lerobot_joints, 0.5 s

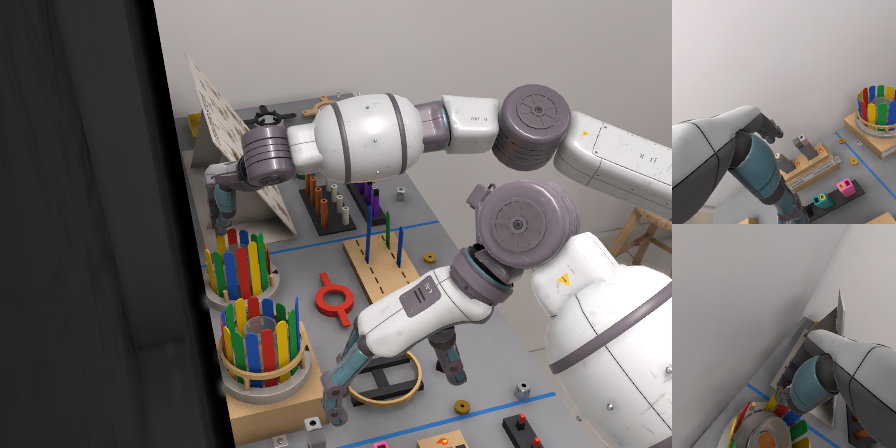R joints -32 138 52 44 78 -69 88, 981 -688 122, 19 -3 -98, 18 -98 7, 0, tips 22 47 153, 26 64 155, 9 55 78. L joints 139 16 -67 78 63 -100 55, 858 -54 331, 0 0 -100, -100 0 0, 119, tips 22 14 152, 30 -130 154, 6 -130 154. Torso joints 273. Base. Camera 1068 451 975, -21 -77 -61, -96 27 -1
{"right_j1.pos": -32.4, "right_j2.pos": 138.4, "right_j3.pos": 51.9, "right_j4.pos": 43.8, "right_j5.pos": 78.3, "right_j6.pos": -69.0, "right_j7.pos": 87.7, "right_grip.pos": 0, "right_thumb_x.pos": 21.8, "right_thumb_y.pos": 47.0, "right_thumb_z.pos": 152.9, "right_index_x.pos": 25.8, "right_index_y.pos": 63.7, "right_index_z.pos": 154.9, "right_middle_x.pos": 8.6, "right_middle_y.pos": 55.4, "right_middle_z.pos": 78.4, "left_j1.pos": 138.5, "left_j2.pos": 15.8, "left_j3.pos": -66.8, "left_j4.pos": 78.4, "left_j5.pos": 63.0, "left_j6.pos": -99.5, "left_j7.pos": 55.4, "left_grip.pos": 100, "left_thumb_x.pos": 21.5, "left_thumb_y.pos": 13.6, "left_thumb_z.pos": 151.9, "left_index_x.pos": 29.9, "left_index_y.pos": -129.6, "left_index_z.pos": 153.6, "left_middle_x.pos": 5.8, "left_middle_y.pos": -130.1, "left_middle_z.pos": 154.5, "t1.pos": 273.2, "forward.pos": 0.0, "left.pos": 0.0, "turn_left.pos": 0.0}

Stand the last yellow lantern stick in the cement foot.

{"right_j1.pos": -33.5, "right_j2.pos": 138.5, "right_j3.pos": 51.8, "right_j4.pos": 43.1, "right_j5.pos": 78.4, "right_j6.pos": -68.1, "right_j7.pos": 87.8, "right_grip.pos": 0, "right_thumb_x.pos": 23.8, "right_thumb_y.pos": 57.5, "right_thumb_z.pos": 149.6, "right_index_x.pos": 26.7, "right_index_y.pos": 53.8, "right_index_z.pos": 150.6, "right_middle_x.pos": 8.7, "right_middle_y.pos": 55.4, "right_middle_z.pos": 78.3, "left_j1.pos": 138.5, "left_j2.pos": 15.8, "left_j3.pos": -66.8, "left_j4.pos": 78.4, "left_j5.pos": 63.0, "left_j6.pos": -99.5, "left_j7.pos": 55.4, "left_grip.pos": 100, "left_thumb_x.pos": 21.5, "left_thumb_y.pos": 13.6, "left_thumb_z.pos": 151.9, "left_index_x.pos": 29.9, "left_index_y.pos": -129.6, "left_index_z.pos": 153.6, "left_middle_x.pos": 5.8, "left_middle_y.pos": -130.1, "left_middle_z.pos": 154.5, "t1.pos": 273.2, "forward.pos": 0.0, "left.pos": 0.1, "turn_left.pos": 0.0}
